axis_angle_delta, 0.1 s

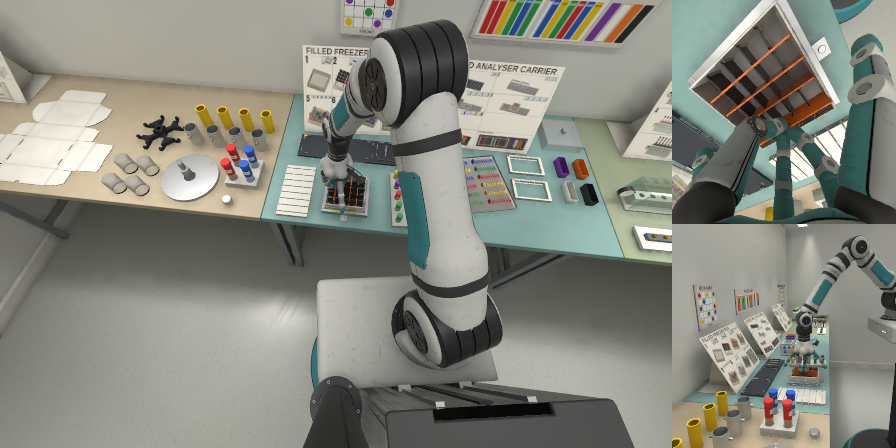R 556 158 72, 0 3 -100, 17 98 3, 2, tips 0 -7 146, 102 -33 138, 7 7 147, -7 8 147, -102 -33 138. Base. Camera 6 185 855, 45 -2 -89, -5 -100 0

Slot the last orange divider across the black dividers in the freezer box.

position: 0.0 0.0 -1.1; rotation: 0.24 -0.97 0.08 0.1; gripper: 0.0; thumb: 0.0 0.3 -0.1; index: 0.1 0.1 -0.1; middle: -0.4 -0.3 -0.2; ring: 0.4 -0.3 -0.2; little: 0.0 0.0 0.0
base: 0.0 0.0 0.0
